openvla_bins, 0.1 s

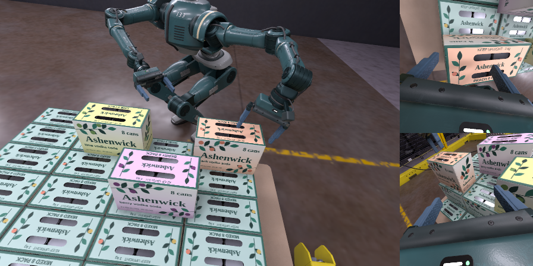R -162 -162 839, 59 75 -30, -76 39 -51, 110. L 186 -4 688, -37 70 60, -90 -44 -5, 110. Camera 1072, 9 -75 -66

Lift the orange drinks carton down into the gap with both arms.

130 133 129 126 139 127 255 127 133 131 130 120 124 255
